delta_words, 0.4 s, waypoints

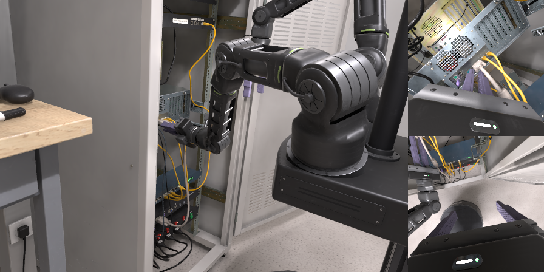R 205 223 1199, 0 100 0, 54 0 84, 110. L -115 388 1200, -73 7 68, 44 81 39, 13. Camera 1111, 3 33 95, 100 -8 0

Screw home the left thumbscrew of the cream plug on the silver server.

R near 1 tipaway 0 L right 0 tipaway 0 close 13
